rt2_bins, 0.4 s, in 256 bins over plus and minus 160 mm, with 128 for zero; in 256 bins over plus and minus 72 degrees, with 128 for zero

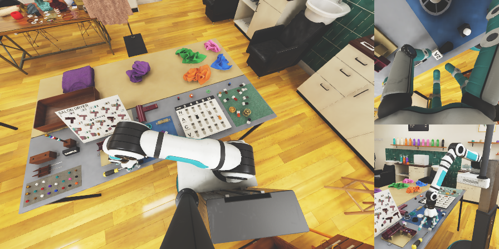R 176 551 857, 0 0 -100, -95 -30 0, 42, tips 0 -31 147, 112 -36 129, 16 23 146, -16 23 146, -112 -37 129. Base. Camera 1 185 1799, 43 -4 -90, -10 -100 0

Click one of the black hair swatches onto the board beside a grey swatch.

0 129 124 105 128 128 128 186 128 128 128 128 128 128 128 128 128 128 128 128 128 128 128 128 128 128
